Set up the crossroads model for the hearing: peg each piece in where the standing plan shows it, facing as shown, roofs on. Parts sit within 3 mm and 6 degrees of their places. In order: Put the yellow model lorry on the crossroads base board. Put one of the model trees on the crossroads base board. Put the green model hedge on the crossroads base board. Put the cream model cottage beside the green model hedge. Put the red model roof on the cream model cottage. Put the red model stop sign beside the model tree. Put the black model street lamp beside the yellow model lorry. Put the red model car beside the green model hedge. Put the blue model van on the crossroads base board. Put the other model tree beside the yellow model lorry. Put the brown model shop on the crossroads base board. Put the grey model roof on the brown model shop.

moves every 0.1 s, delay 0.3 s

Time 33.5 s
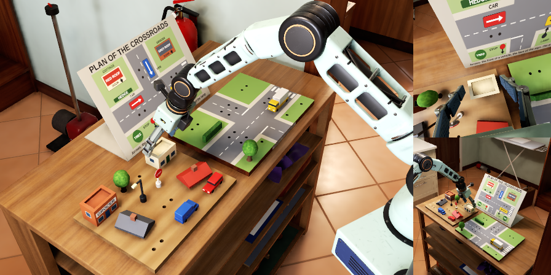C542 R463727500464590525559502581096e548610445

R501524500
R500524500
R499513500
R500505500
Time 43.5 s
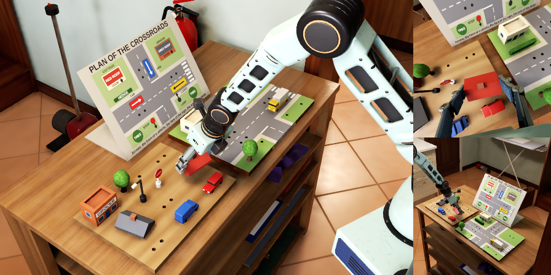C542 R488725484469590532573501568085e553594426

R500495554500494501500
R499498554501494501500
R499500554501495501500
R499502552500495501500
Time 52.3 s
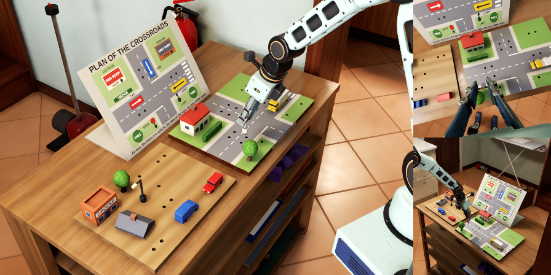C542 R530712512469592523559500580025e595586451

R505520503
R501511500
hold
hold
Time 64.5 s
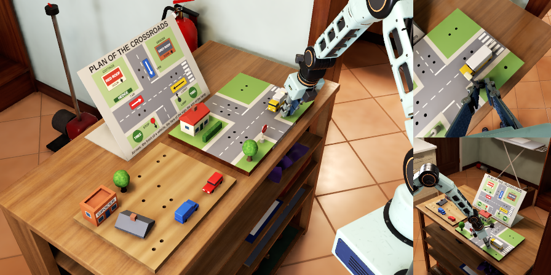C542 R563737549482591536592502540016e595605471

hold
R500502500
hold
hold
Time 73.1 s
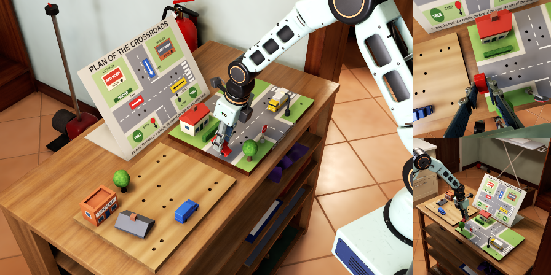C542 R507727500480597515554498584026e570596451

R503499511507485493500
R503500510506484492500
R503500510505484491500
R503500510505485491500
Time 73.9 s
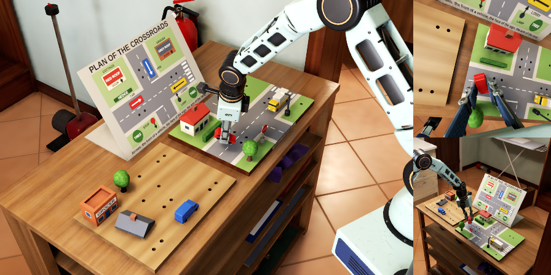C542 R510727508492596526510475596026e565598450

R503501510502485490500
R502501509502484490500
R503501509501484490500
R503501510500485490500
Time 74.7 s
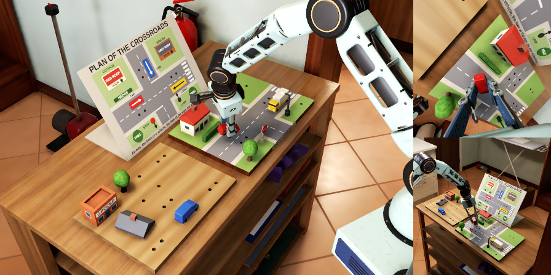C542 R513729518507595531455476586026e562605455

R502504508498484490500
R503506508497485490500
R503508507496486491500
R502510504497488492500
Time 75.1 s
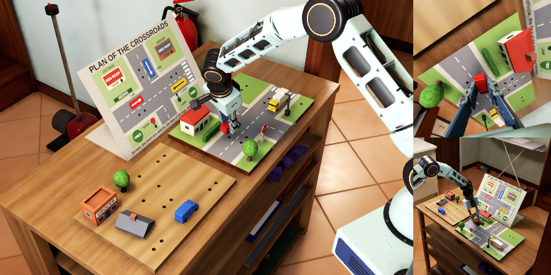C542 R514730521513594530436485575026e561609459

R501510502498491495500
R499506500499495497500
hold
hold
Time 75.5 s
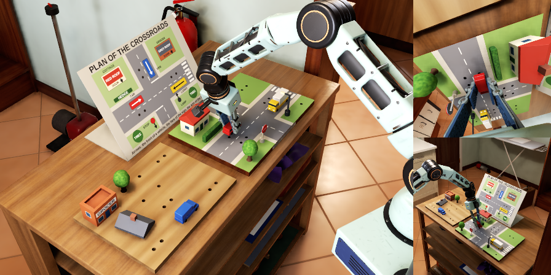C542 R515733524519594529421497561026e560615462

hold
R501502500
R501504500
R500506500
R500506500
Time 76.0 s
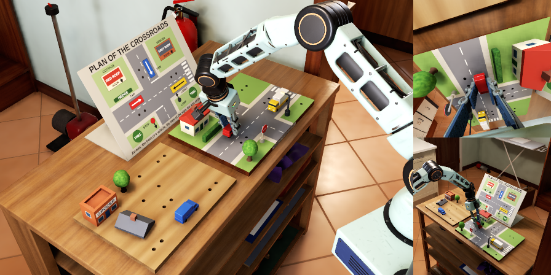C542 R514734524520593529419499559026e559617463

R500507500
R500507500
R500505500
hold
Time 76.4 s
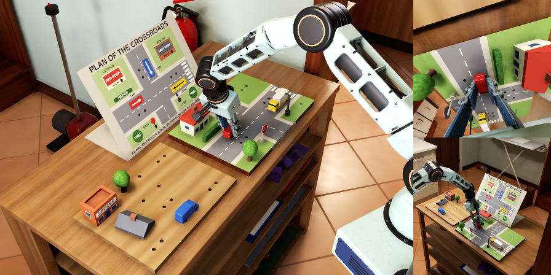C542 R515737524520594529419498559026e558618463

hold
R500502500500500500517
hold
hold
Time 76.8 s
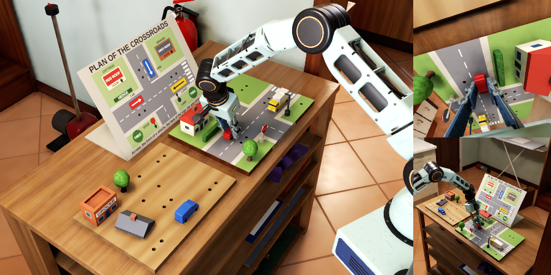C542 R515738524520593530419498559026e558619463

hold
hold
hold
hold
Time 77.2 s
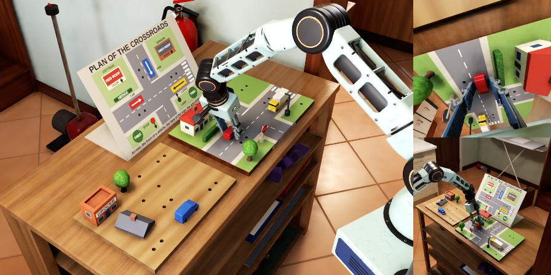C542 R514738524520593530419498559043e558618463

hold
R499489497501499503500
R496475491501499507500
R490467478500498512500
R484471464498498514500
R480478454496498515500
R479485450493498516500
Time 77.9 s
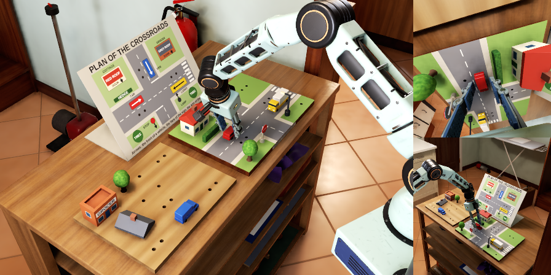C542 R514733522515594531419493558043e561613461

R479492449490497515500
R478496448488497514500
R478498447486498512500
R478499447484498509500
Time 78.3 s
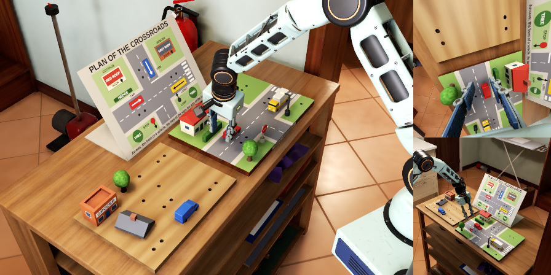C542 R504722501489596525421476556043e572596453

R478500447482498507500
R479501447481497505500
R479502446481497502500
R479502447482497499500
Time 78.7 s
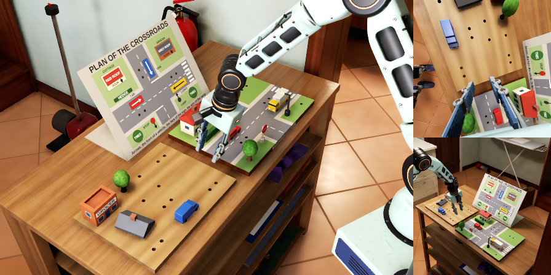C542 R496720481474596508423474558043e576594454

R481506453485497498500
R485510461487498497500
R491514475491499497500
R495515488495499498500
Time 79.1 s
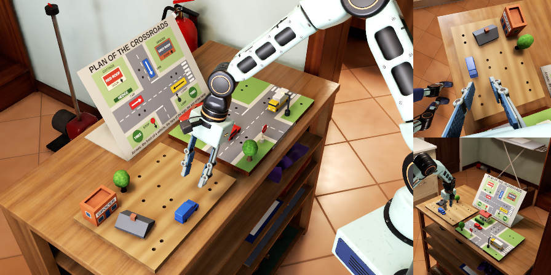C542 R487720459471594483421487560043e576601461

R499510496
R500503499
hold
hold
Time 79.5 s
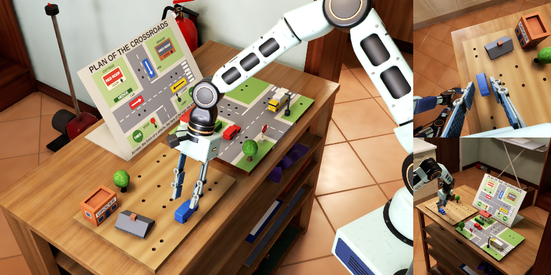C542 R483726447476592469420499559043e570609465

R499515500
R499528500
R499526500
R500514501
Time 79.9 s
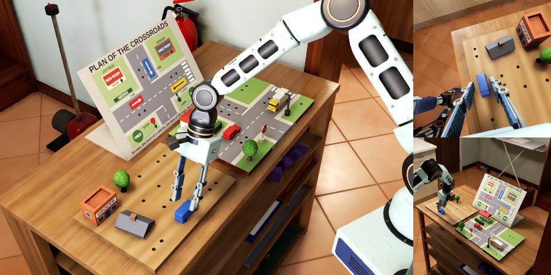C542 R483726447475592469420498559043e570609465

R501506500
hold
hold
R500499500500500500460
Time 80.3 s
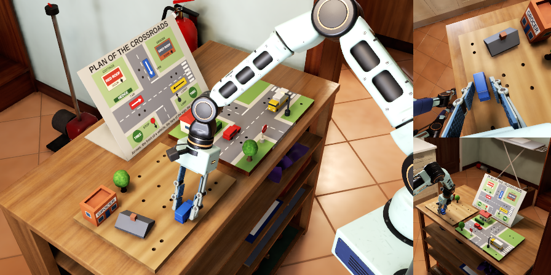C542 R482736447475592469420499559043e567615468

R500499500500500500460
R500500500500500500460
hold
hold
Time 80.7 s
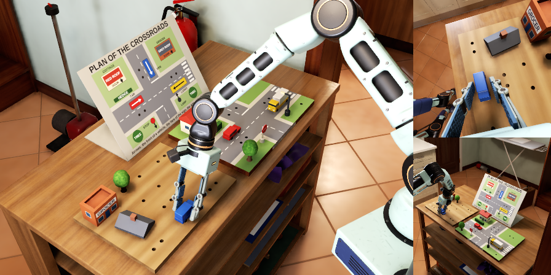C542 R482736447475592469420498559041e567615468

hold
R500500500
R500498500
R500494500
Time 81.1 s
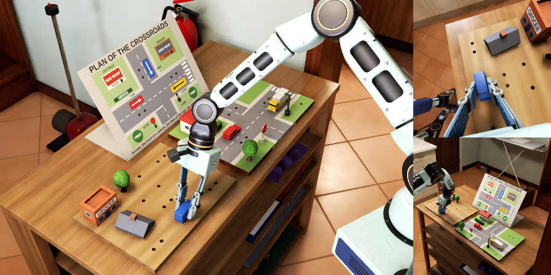C542 R482736447475592469420498559027e567615468

R499488500
R500486500
R500491500
R500497500
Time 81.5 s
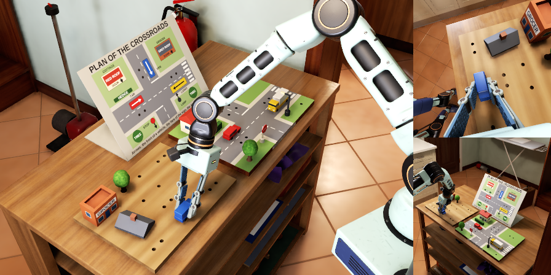C542 R482734447475592469420498559027e567615467

hold
hold
R501489505500504500500
R503478512500509500500
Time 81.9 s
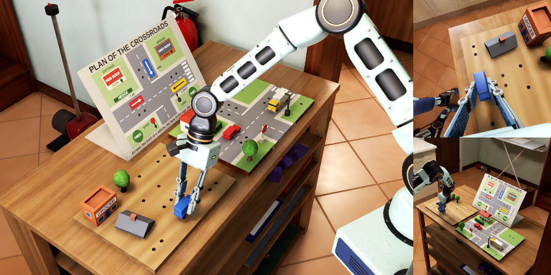C542 R482731447475592469419498559027e568612467

R508475525500513500500
R511480538500516500500
R514486547499518500500
R515492549499518500500
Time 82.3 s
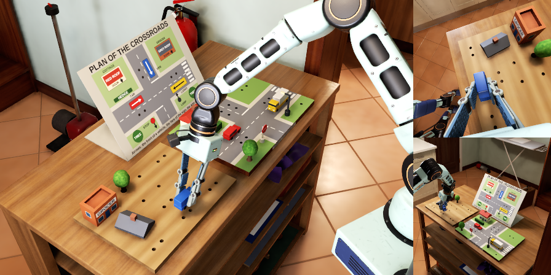C542 R484724453472592472427498568027e573607465

R514497549500518500500
R514499549501518500500
R515499550500519500500
R515499550500518500500
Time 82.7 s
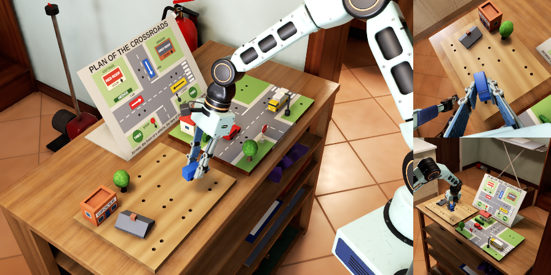C542 R490720471466592478445499583027e581604466

R515500550501518500500
R514501549501518500500
R515500549500518500500
R515500550500519500500
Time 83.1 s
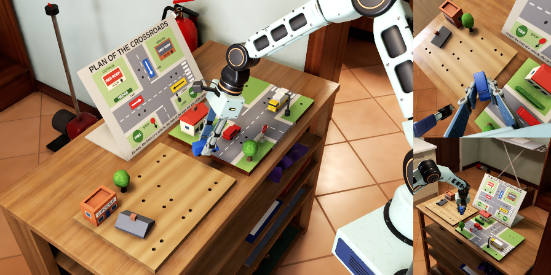C542 R496720493462592488470500595027e586604469

R515500550501519500500
R515500549501518500500
R515500549501518500500
R516501550500519500500
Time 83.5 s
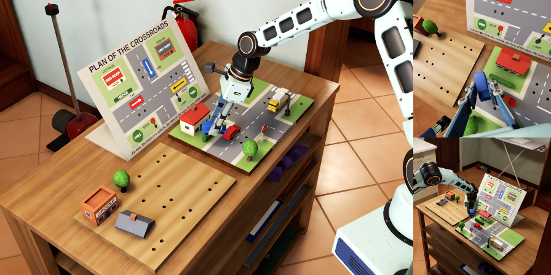C542 R503720514460592498497501600027e589606471

R515501549500519500500
R515503549501518500500
R515507549501518500500
R514511547501518500500
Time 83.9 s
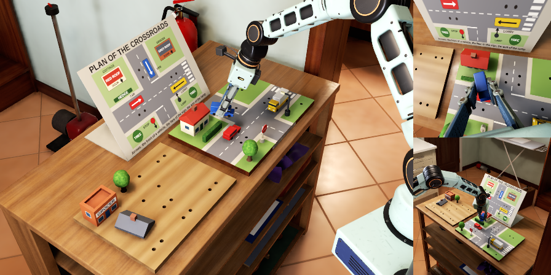C542 R511720538461592509527502596027e588612475

R512517540501517500500
R509522529501514500500
R505522517501510500500
R502518507501506500500
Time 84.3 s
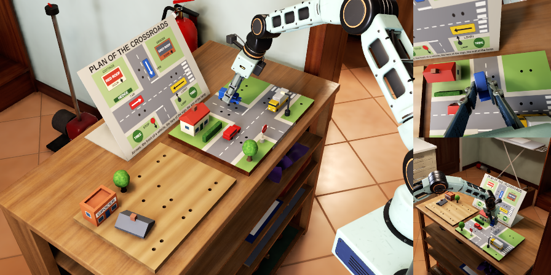C542 R517724556464592518549502587027e586619478

R500510500
hold
hold
hold
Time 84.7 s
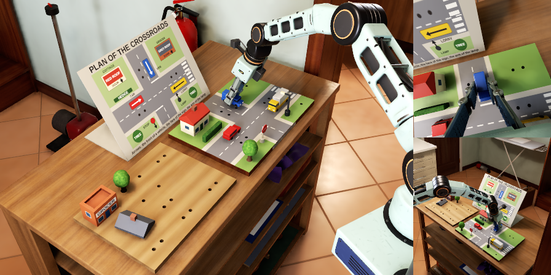C542 R519733563467592523560502580027e583627481

R500502500
R500504500
R500505500
R500506500
R500507500
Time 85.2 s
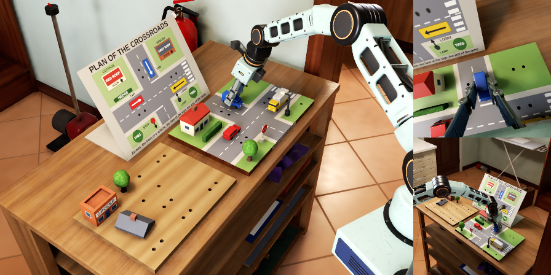C542 R519733563467592523560502580027e582627481

R500507500
R500504500
hold
hold
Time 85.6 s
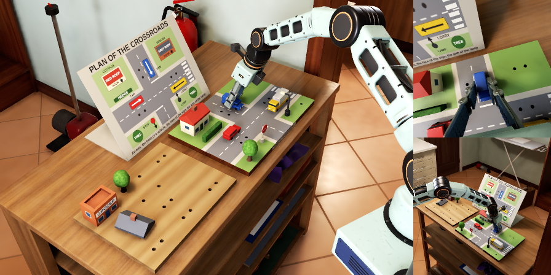C542 R519736563467592523560502580027e582628482

R500503500500500500517
hold
R500502500
hold
hold
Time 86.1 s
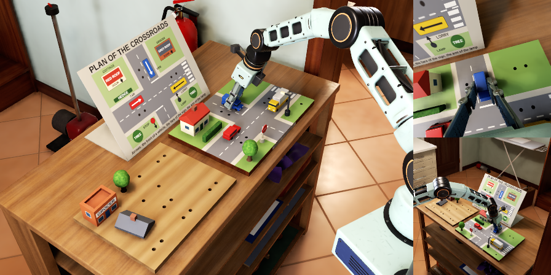C542 R519737562467592523560501580028e582629482

hold
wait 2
R499488499
R497474497500499500500
R489463489501498501500
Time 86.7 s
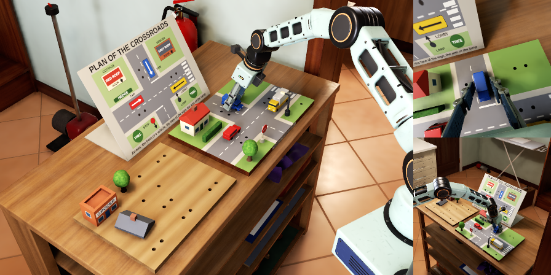C542 R519737563467592523560501580044e582629482

R481463478501497501503
R473469468500496501500
R469477463500496501503
R467484461500497501500
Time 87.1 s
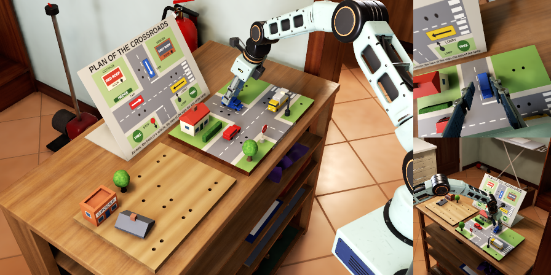C542 R517728560466591523558501581044e583622479

R466489460500497500500
R465493460500497500503
R464495459500496501505
R465498458500496501500
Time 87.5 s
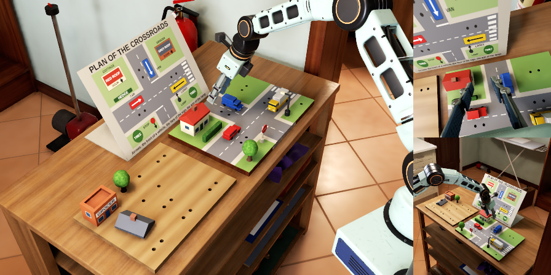C542 R504717545464591522554501584050e578611470

R466499459501497501500
R465500458501497501500
R465499459500496501504
R466500459500496501500
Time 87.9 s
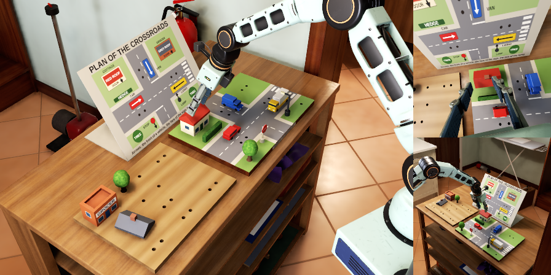C542 R488714527462590520550501587055e571605462

R465500459500497501500
R464500457500497501500
R464500458501496501500
R466500459501496502500
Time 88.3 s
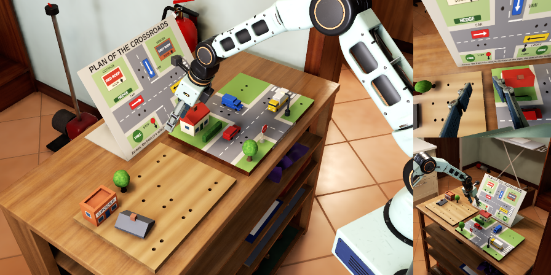C542 R471715507460590519544501590059e560603452

R466500459500497502500
R465500459500497501500
R466502460500497501500
R469506464501497501500
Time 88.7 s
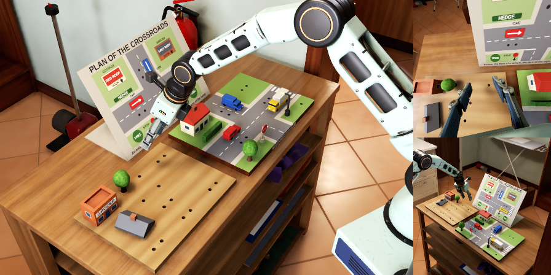C542 R458715491457589517540502592059e553604445

R475510470501497501500
R484513481500498501500
R493514491
R499509498
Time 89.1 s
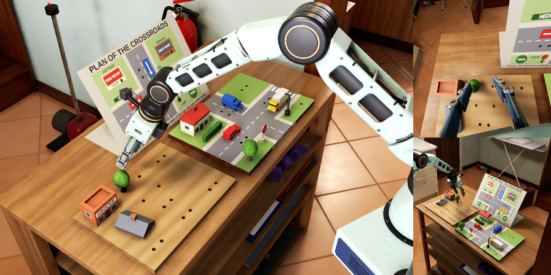C542 R443716474456588516536502593059e544607436

hold
R500500500
hold
R500503500
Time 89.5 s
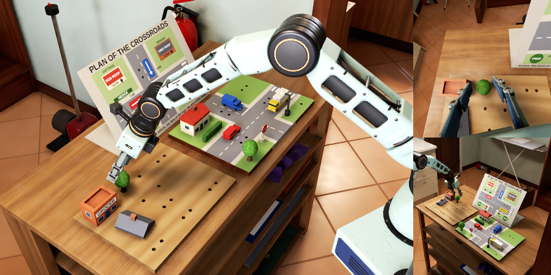C542 R439721468455588515535502594059e541611434

R500516500
R500527500
R500525500
R500514500
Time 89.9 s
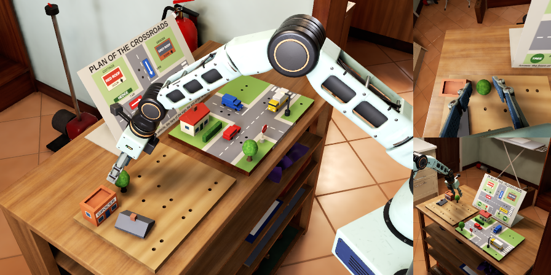C542 R439722468454588515535502594059e541611434

R500505500
R500502500
hold
R500500500500500500460
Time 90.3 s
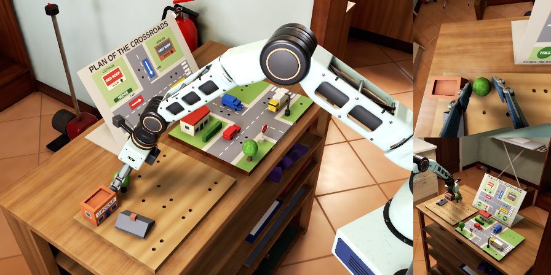C542 R439731468455588515535502594059e538616435

R500499500500500500460
R500500500500500500460
R500500500500500500460
R500500500500500500490
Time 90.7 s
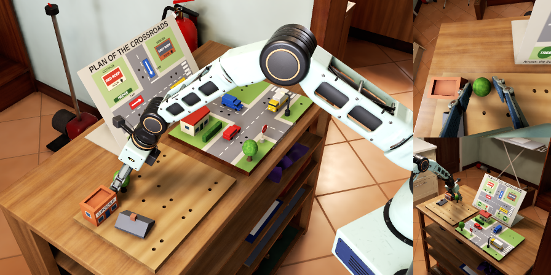C542 R439731468455588515535502594055e538616435

R500500500500500500490
R500500500500500500490
R500497500
R500494500
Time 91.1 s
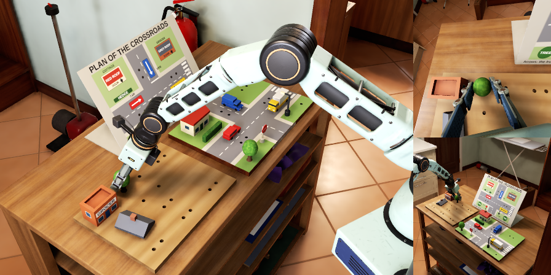C542 R439731468454588515535502594043e538616435

R500489500
R500487500
R500490500
hold
hold
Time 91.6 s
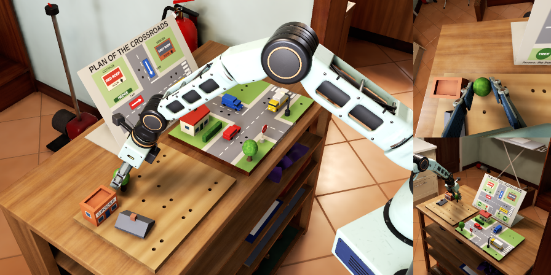C542 R439729468454588515535502594043e538615435

hold
R501487501500501500500
R504473503500503500500
R513462508500505500500
